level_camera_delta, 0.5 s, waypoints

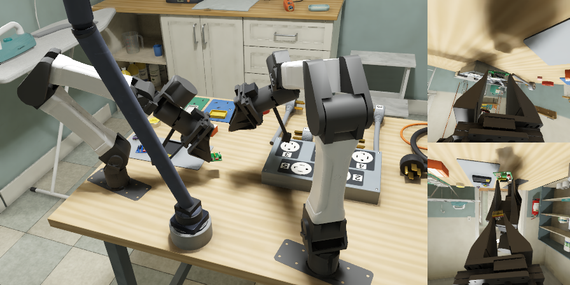R 15 538 885, -88 44 19, -10 21 -97, 19. L -65 627 884, 71 70 9, -17 4 99, 41. Camera 697, -4 55 83, 100 7 0

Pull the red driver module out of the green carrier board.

R500501498500499500496 L468512532503432501490
